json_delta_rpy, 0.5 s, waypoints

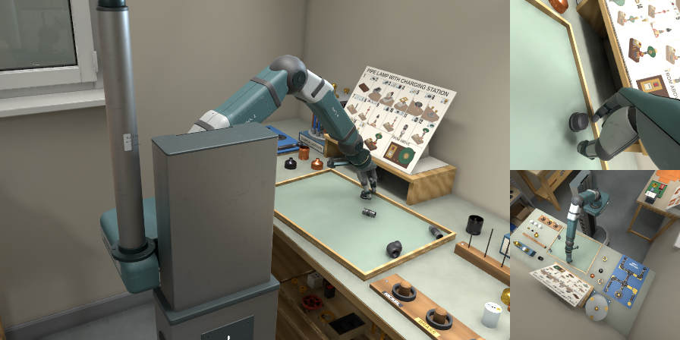R 132 -677 36, -30 -18 -94, 52 -85 0, 24, tips 15 19 125, 16 74 126, 6 43 75. Base. Camera -893 374 743, 79 -46 -41, -49 -87 3

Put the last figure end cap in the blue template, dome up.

{"arm": {"position": {"x": 54.3, "y": 3.1, "z": 52.7}, "rotation": {"roll": -0.1, "pitch": -0.1, "yaw": 4.4}, "thumb": {"thumb_x": 0.2, "thumb_y": 0.1, "thumb_z": 0.0}, "index": {"index_x": -0.1, "index_y": 0.2, "index_z": 0.0}, "middle": {"middle_x": -0.1, "middle_y": 0.0, "middle_z": 0.1}}, "base": {"forward": 0.1, "left": 0.0, "turn_left": 0.0}}
